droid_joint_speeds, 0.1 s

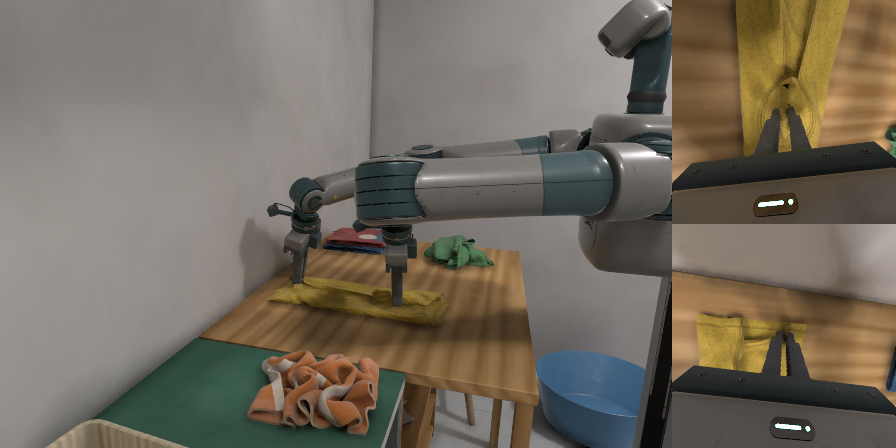R joints 84 2 -97 48 -110 84 -127, 802 -67 781, 20 -27 -94, -8 -96 26, 8. L joints 89 27 -104 113 -96 61 -83, 519 7 791, 0 -28 -96, 17 -95 27, 16. Torso joints 623. Base. Camera 334 1135 1254, 28 -93 -24, -96 -29 1

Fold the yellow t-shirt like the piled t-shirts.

[0.02, 0.05, 0.15, 0.08, 0.11, -0.13, -0.06, 0.80, 0.11, 0.02, -0.02, -0.03, 0.17, 0.25, 0.12, 0.76, 0.000, 0.000, 0.000, 0.00]
